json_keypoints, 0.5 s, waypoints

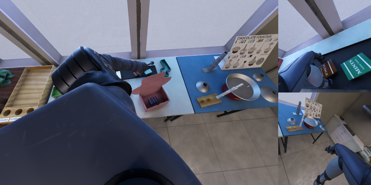R 378 -440 423, 0 0 -100, 100 0 0, 96, tips 15 -12 123, 21 106 124, 4 106 125, -13 107 122, -28 104 102. L 436 540 19, 0 0 -100, -12 -99 0, 61, tips 15 -9 125, 23 -85 125, 6 -85 125, -10 -40 66, -22 -39 60. Base. Head 54 64. Camera 87 49 806, 26 35 -90, 81 -59 0
{"right": {"points": [378.0, -440.0, 543.4, 320.0, -440.0, 423.4, 436.0, -440.0, 423.4], "thumb": [14.9, -12.0, 123.1], "index": [21.1, 105.6, 124.2], "middle": [3.9, 106.3, 125.3], "ring": [-12.6, 106.7, 121.6], "little": [-28.2, 104.3, 102.2]}, "left": {"points": [436.7, 540.3, 138.5, 431.8, 500.0, 18.6, 441.2, 580.6, 18.5], "thumb": [15.0, -8.7, 124.7], "index": [23.4, -85.0, 125.4], "middle": [6.4, -84.8, 125.2], "ring": [-9.7, -40.2, 66.0], "little": [-21.5, -39.0, 59.5]}, "base": [0.0, 0.0, 0.000], "head": [0.937, 1.120]}

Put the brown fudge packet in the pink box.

{"right": {"points": [378.0, -439.6, 543.4, 320.0, -439.6, 423.4, 436.0, -439.6, 423.4]}, "left": {"points": [436.3, 539.7, 137.3, 432.7, 510.7, 17.3, 439.5, 568.7, 17.3], "thumb": [14.9, -19.6, 124.7], "index": [23.4, -73.0, 125.4], "middle": [6.4, -72.7, 125.1], "ring": [-9.8, -40.2, 65.7], "little": [-21.2, -38.4, 59.3]}}
